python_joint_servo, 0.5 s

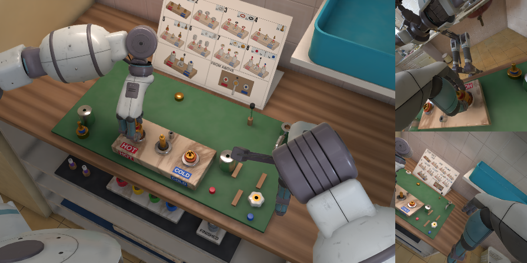R joints 145 47 -70 119 90 -88 48, 627 -80 364, 0 0 -100, 90 44 0, 119, tips 21 -14 152, 30 130 154, 6 130 155. L joints 119 73 -77 105 125 -105 -105, 568 400 87, 4 -2 -100, 80 61 2, 27, tips 22 -33 153, 34 -80 154, 10 -80 155. Torso joints 276. Base. Camera 237 -276 1043, 38 46 -80, 76 -65 -1
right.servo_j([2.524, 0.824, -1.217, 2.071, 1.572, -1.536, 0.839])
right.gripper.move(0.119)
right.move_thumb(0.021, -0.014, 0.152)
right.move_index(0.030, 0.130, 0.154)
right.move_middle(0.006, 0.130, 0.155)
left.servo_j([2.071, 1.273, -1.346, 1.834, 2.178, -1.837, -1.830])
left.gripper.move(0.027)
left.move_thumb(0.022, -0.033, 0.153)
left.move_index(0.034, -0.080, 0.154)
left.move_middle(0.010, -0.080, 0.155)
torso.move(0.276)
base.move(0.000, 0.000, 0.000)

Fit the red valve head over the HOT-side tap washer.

right.servo_j([2.524, 0.823, -1.217, 2.070, 1.572, -1.537, 0.840])
left.servo_j([2.065, 1.280, -1.346, 1.839, 2.178, -1.824, -1.815])
left.gripper.move(0.028)
left.move_thumb(0.022, -0.032, 0.153)
left.move_index(0.034, -0.081, 0.154)
left.move_middle(0.010, -0.081, 0.155)
